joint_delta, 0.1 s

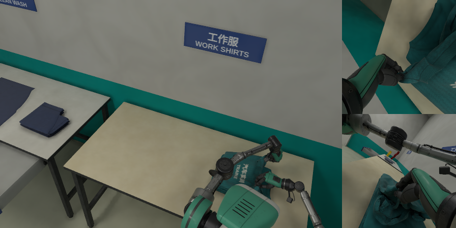R joints 83 35 -59 93 131 -58 -58, 505 56 951, -11 61 -78, -11 77 62, 0, tips 14 34 124, 21 49 125, 3 49 127, -13 47 121, -28 49 109. L joints 118 5 -91 38 88 -77 -57, 738 84 949, 35 55 -76, -22 84 50, 0, tips 18 -44 123, 22 -56 126, 5 -48 126, -12 -47 122, -27 -49 109. Torso joints 135. Base. Camera -627 -118 2336, 63 43 -65, 58 -81 2

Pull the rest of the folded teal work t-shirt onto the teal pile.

R457521515516523505460499t507542478i497475487m503485492r500501500l500501500 L496462462465514501500500t503462476i497525487m500513492r500500500l500500500 B500500500
